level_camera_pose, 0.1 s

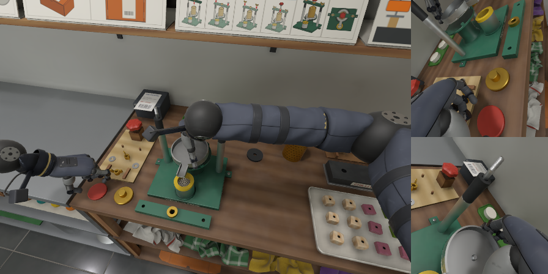R -46 443 370, 1 100 -1, -28 1 96, 96, tips 15 -15 122, 21 107 124, 4 104 125, -12 100 122, -28 100 105. L -340 537 299, -1 100 0, -88 -1 -47, 35, tips 15 -12 112, 15 -82 113, 6 -44 74, -10 -41 66, -21 -40 59. Base. Camera 571, 0 73 68, 100 0 0
R489611342501600499472501596096t500500500i500500500m500500500r500500500l500500500 L415634325499600500412499453035t500500500i500500500m500500500r500500500l500500500 B500500500

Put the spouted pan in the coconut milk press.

R489613347500600500471500596090t500534505i499480505m500489501r500497501 Lm500500501
